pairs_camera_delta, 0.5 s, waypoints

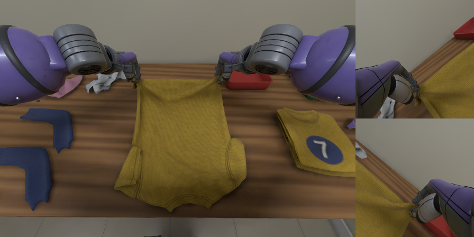R 148 -133 482, -3 44 90, -14 -89 43, 0, tips 19 47 122, 22 61 127, 4 48 122, -13 49 122. L -148 -133 480, 3 44 90, -13 89 -43, 0, tips 20 -51 120, 21 -62 127, 4 -48 123, -13 -49 122. Base. Head 0 52. Camera 436, 0 -62 -78

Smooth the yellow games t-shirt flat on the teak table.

R: position x=+5 y=-53 z=+96 rotation rx=+7.6 ry=-0.8 rz=+0.5 thumb thumb_x=+2 thumb_y=+33 thumb_z=-22 index index_x=-2 index_y=-31 index_z=-15 middle middle_x=+0 middle_y=-6 middle_z=-4 | L: position x=+5 y=-53 z=+96 rotation rx=+7.5 ry=+0.8 rz=-0.6 thumb thumb_x=+1 thumb_y=-29 thumb_z=-20 index index_x=-2 index_y=+32 index_z=-15 middle middle_x=+1 middle_y=+7 middle_z=-4 ring ring_x=+0 ring_y=+0 ring_z=+0 | base forward=+0 left=+0 turn_left=+0.0 | head pan=-0.1 tilt=+0.0
